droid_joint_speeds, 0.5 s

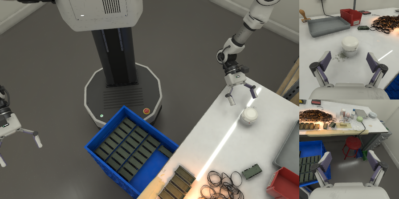R joints 133 20 116 139 -41 -16, 650 -261 245, 79 36 -49, 52 -83 22, 96. L joints 106 72 113 132 -70 -24, 449 564 56, 93 21 -32, 22 -98 0, 96. Torso joints 669. Camera 898 117 988, -48 4 -88, 11 99 -1

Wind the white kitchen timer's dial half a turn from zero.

[-0.01, 0.00, -0.01, 0.00, 0.00, 0.01, 0.00, -0.23, -0.34, -0.16, 0.16, -0.16, 0.29, 0.08, 0.000]
